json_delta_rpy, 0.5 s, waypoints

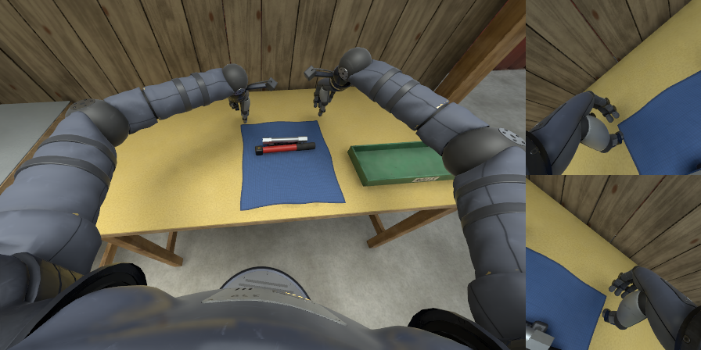R 721 -121 898, -1 0 -100, 98 18 -1, 34, tips 15 22 124, 21 72 126, 4 72 125, -12 72 122, -28 74 109. L 686 150 863, 0 0 -100, -98 -20 0, 25, tips 15 -27 124, 23 -67 125, 6 -66 125, -10 -40 66, -21 -39 60. Base. Camera 121 9 1313, 56 7 -83, 13 -99 0

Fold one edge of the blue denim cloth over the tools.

{"right": {"position": {"x": 18.0, "y": -1.1, "z": -33.3}, "rotation": {"roll": 0.0, "pitch": 0.0, "yaw": 1.3}, "grip": 0.35, "thumb": {"thumb_x": 0.1, "thumb_y": -0.2, "thumb_z": 0.0}, "index": {"index_x": 0.0, "index_y": -0.3, "index_z": 0.1}, "middle": {"middle_x": 0.0, "middle_y": -0.6, "middle_z": 0.2}, "ring": {"ring_x": 0.0, "ring_y": 0.1, "ring_z": 0.0}, "little": {"little_x": 0.1, "little_y": 0.7, "little_z": 0.0}}, "left": {"position": {"x": -0.1, "y": -0.4, "z": 0.1}, "thumb": {"thumb_x": -0.1, "thumb_y": 0.7, "thumb_z": 0.6}, "index": {"index_x": 0.0, "index_y": 0.5, "index_z": 0.0}, "middle": {"middle_x": -0.1, "middle_y": 0.7, "middle_z": -0.2}, "ring": {"ring_x": 0.0, "ring_y": 0.0, "ring_z": -0.2}, "little": {"little_x": 0.0, "little_y": -0.1, "little_z": -0.6}}, "base": {"forward": 0.2, "left": 0.0, "turn_left": 0.0}}
